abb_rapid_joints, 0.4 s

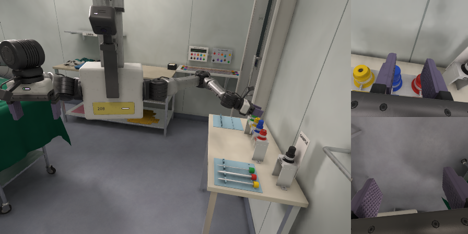R joints 128 38 -104 98 -59 96 -122, 485 -182 1184, 0 0 -100, 0 -100 0, 94. L joints 87 127 -92 123 14 -66 88, 216 762 1055, 33 91 -26, 94 -34 0, 40. Torso joints 259. Base. Camera 1099 101 1464, -88 20 -43, 19 98 7
T_ROB_R: MoveAbsJ [128.1,37.9,-103.9,97.8,-59.3,96.4,-122.0], vmax, fine, tool0;
T_ROB_R: g_MoveTo 94.0;
T_ROB_L: MoveAbsJ [87.4,127.3,-92.1,123.2,13.5,-65.7,88.2], vmax, fine, tool0;
T_ROB_L: g_MoveTo 40.0;
Set_torso [259.0];
Set_base [0.0,0.0,0.0];

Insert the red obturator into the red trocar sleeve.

T_ROB_L: MoveAbsJ [83.8,120.2,-83.9,123.2,36.3,-75.3,81.9], vmax, fine, tool0;
